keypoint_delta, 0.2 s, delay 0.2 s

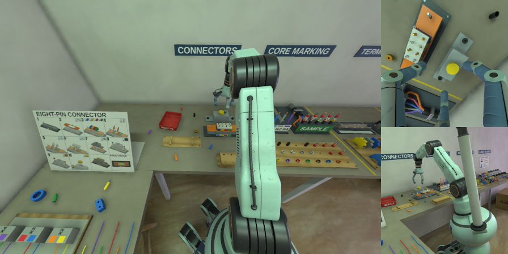R 211 477 655, 0 100 0, 2 0 100, 82, tips 0 -48 147, 42 24 147, -43 24 147. Base. Head -45 45. Camera 609, 0 71 71, 100 0 0

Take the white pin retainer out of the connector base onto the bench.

R498514423500500528499501471t500510498i488492498m512492498 B500500500
